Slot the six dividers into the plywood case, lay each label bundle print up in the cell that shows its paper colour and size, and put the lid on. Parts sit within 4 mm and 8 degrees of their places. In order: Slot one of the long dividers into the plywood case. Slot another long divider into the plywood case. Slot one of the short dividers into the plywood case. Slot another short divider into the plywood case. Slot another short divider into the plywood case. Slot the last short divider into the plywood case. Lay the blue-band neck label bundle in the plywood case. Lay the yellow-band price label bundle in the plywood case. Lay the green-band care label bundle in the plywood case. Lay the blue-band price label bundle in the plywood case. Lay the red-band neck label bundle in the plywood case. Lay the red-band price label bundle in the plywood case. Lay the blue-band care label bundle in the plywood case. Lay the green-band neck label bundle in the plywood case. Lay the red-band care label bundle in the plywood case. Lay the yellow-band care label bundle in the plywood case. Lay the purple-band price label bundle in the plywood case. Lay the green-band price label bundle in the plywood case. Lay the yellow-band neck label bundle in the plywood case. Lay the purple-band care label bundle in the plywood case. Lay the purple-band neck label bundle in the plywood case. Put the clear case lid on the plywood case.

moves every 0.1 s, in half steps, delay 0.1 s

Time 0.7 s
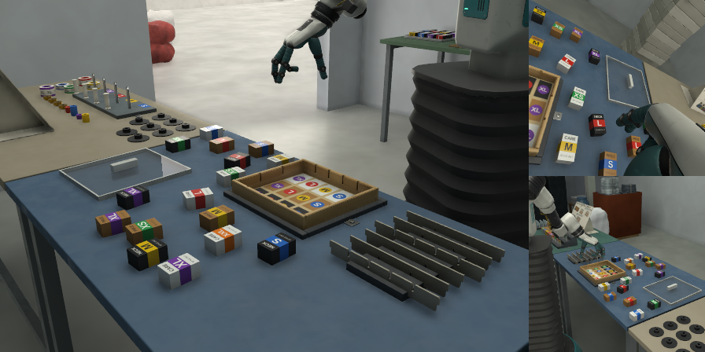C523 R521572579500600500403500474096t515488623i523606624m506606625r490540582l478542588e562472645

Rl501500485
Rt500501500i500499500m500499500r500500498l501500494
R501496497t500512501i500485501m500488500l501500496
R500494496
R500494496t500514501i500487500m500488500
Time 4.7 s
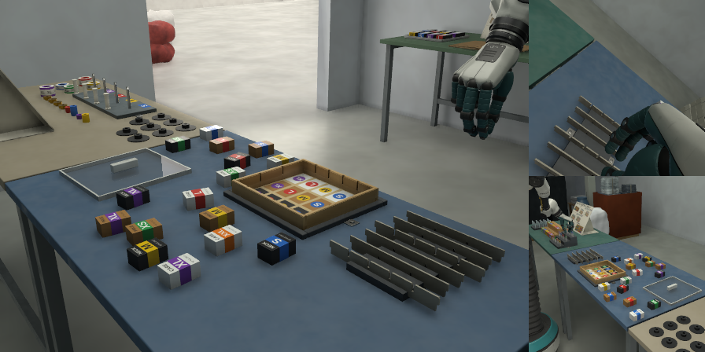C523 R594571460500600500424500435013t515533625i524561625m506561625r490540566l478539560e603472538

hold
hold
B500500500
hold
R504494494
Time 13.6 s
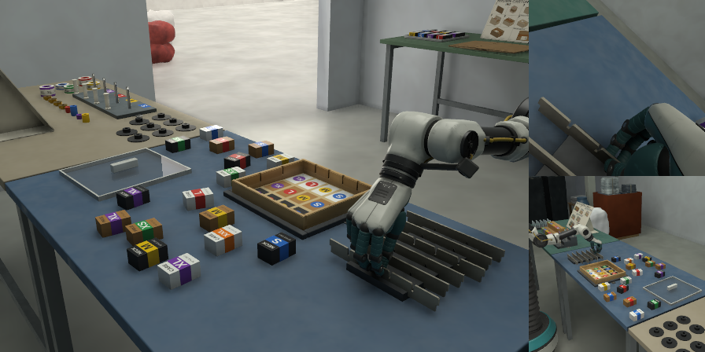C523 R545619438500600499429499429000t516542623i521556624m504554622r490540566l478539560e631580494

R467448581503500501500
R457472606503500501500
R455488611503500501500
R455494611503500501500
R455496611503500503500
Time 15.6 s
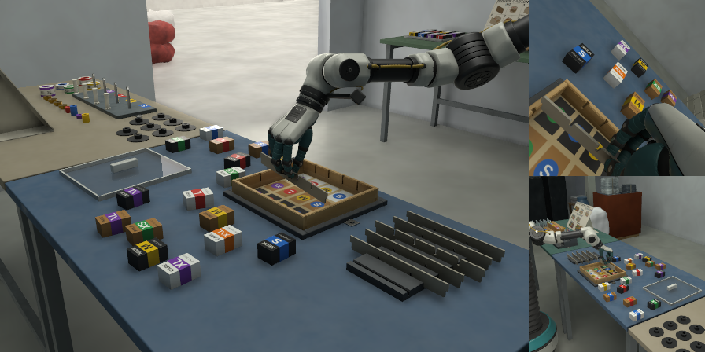C523 R513609514494600505429499430000t516542623i521557624m504554622r490540566l478539560e611557540

R503510503497490499500
R503514503
R504514500498498501500
R504512499
R506512500
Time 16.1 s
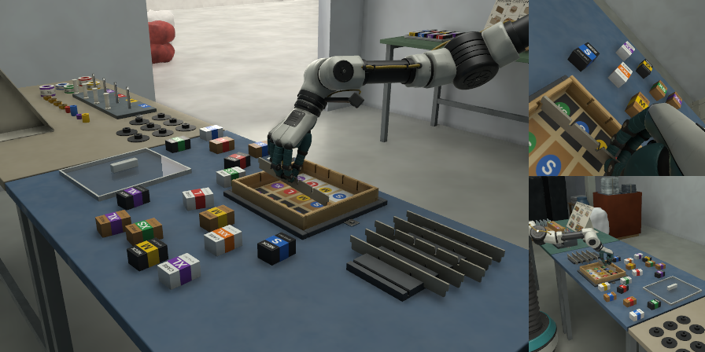C523 R513612514494600503432498427000t516542623i521557624m504554622r490540566l478539560e610557538

R504512499
R504514499
R503510497497498499500
R506504498497498497500
R506502500496500495500
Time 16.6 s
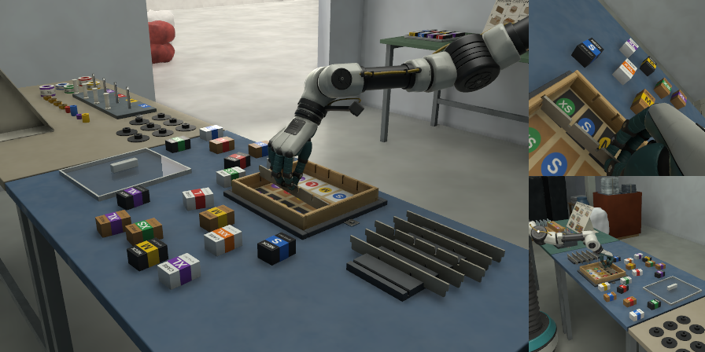C523 R513616514495600502432498426000t516542623i521557624m504554622r490540566l478539560e609557536

R506502500496502495500
R503502501494502496500
R502502499495500498500
R502506499495500498500
R504508499
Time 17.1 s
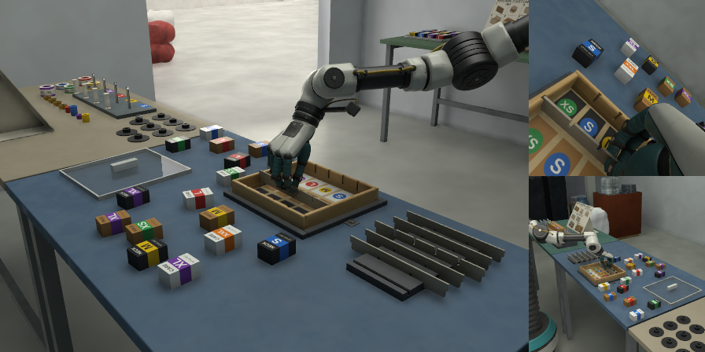C523 R513618514498600498432497427000t516542623i521557624m504554622r490540566l478539560e607555533

R504508500
R504506500
R504502500
hold
hold
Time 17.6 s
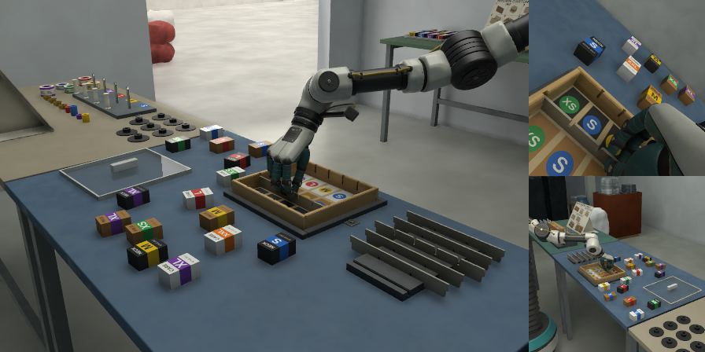C523 R513621514499600497432497427000t516542623i521557624m504554622r490540566l478539560e606555531

hold
hold
hold
R506494500
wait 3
R504492500t500506498i500497499m500498499
R504490500t501500500i500499500m500499500
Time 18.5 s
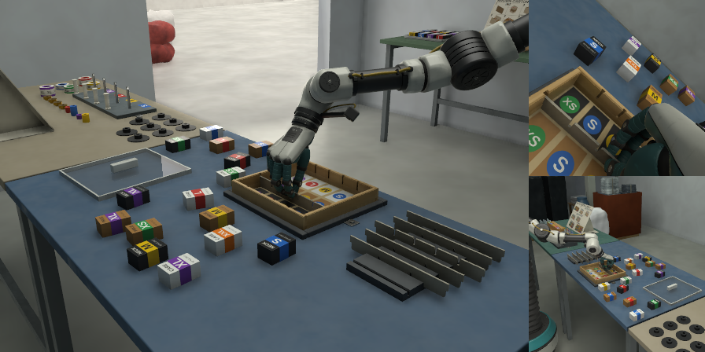C523 R513621514499600497432497427000t516542623i521557624m504554622r490540566l478539560e606555532

R506488500t500498500i500502500m500502500
R506482500t500498500i500503500m500503500
R511456494
R520432484
R541438463t500495500i501499500m501500501
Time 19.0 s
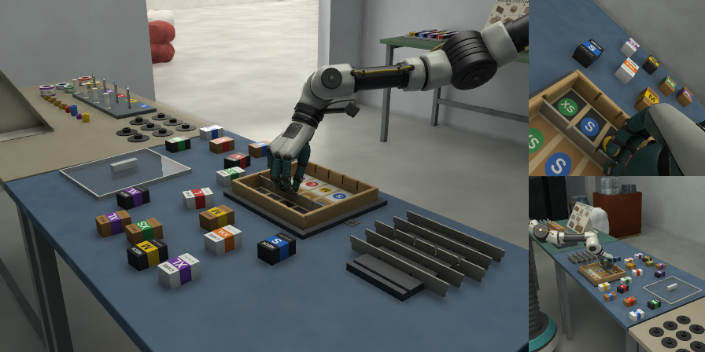C523 R513615514499600497432497427004t516540624i522560624m504557622r490540566l478539560e609556538

R560458443t499494501i501500501m502502502
R573480427501502497500i501501501m502503502
R581490420t499497501i501501501
R585496414t500498500i501501500m501502501
R585498414500500500500
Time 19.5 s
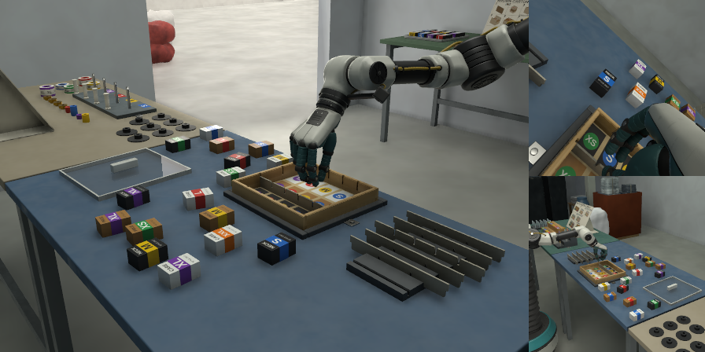C523 R529608498499600498431498428011t515534625i523560625m506560624r490540566l478539560e620562549

R584498412500502500500
R585498414
R586496412
R585498414502500499500
R584498412502502499500
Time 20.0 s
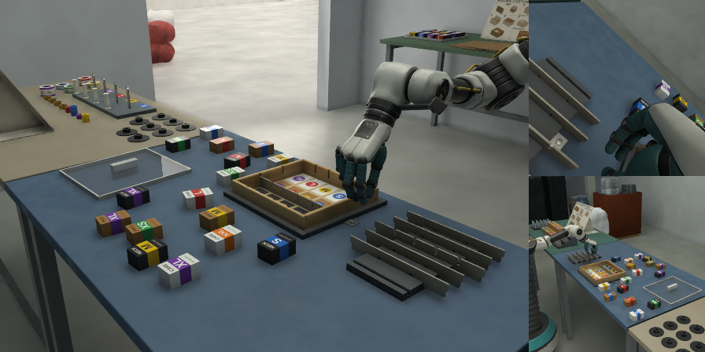C523 R550608477499600498430498429013t515533624i524561625m506561625r490540566l478539560e631576540

R584498412
R578502419
R566510432502500499500
R545512455
R521506477
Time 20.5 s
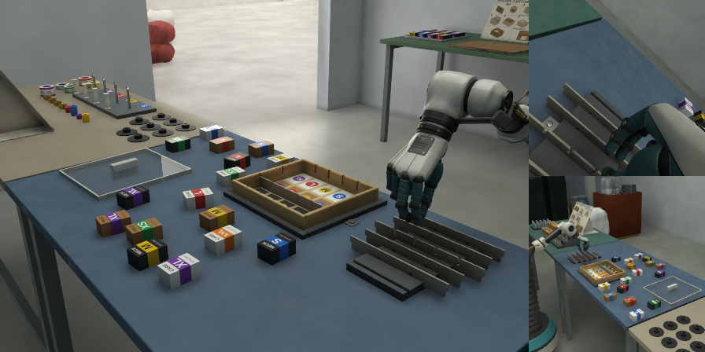C523 R568610457499600499429499429013t515533624i524561625m506561625r490540566l478539560e646588518

hold
hold
hold
hold
R504496499
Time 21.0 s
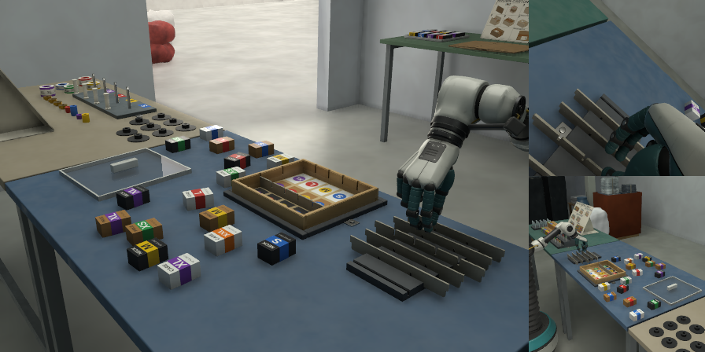C523 R569610456500600500429499429013t515533624i524561625m506561625r490540566l478539560e647589517

R501498497
hold
R499500498
hold
hold
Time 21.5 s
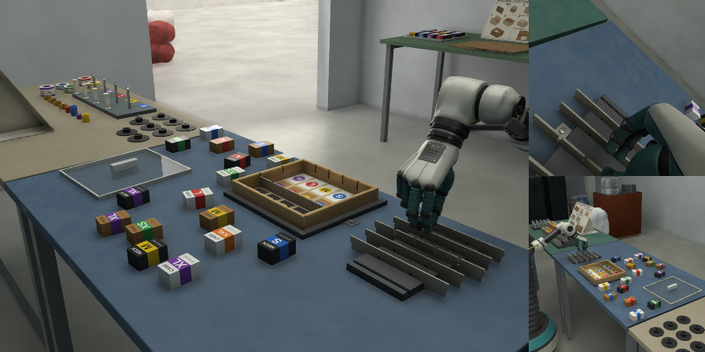C523 R569611456500600500429499429013t515533624i524561625m506561625r490540566l478539560e647589517

R502500499
R502520499
R500540500
R500548500
R502542499
R504526499
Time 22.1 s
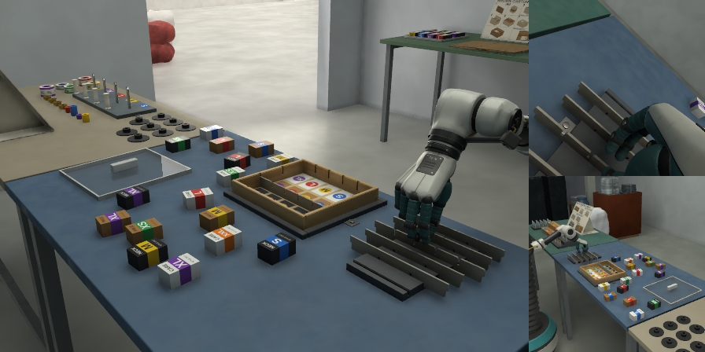C523 R568618456500600500429500429013t515533624i524561625m506561625r490540566l478539560e649589517

hold
hold
hold
Rt500505500i498496499m499495498
hold
Rt500506500m499495498
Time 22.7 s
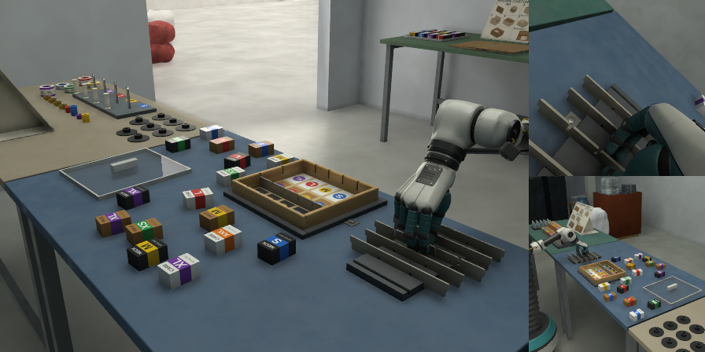C523 R569621456500600500429499429007t515536624i522558624m506557624r490540566l478539560e650590517

Rt501507499i499496499m499496498
Rt501508498i499496499m499496498
Rt501507498m499496498
Rt502511497i500496499
Rt501511496i500495498m500496499
Rt501512496
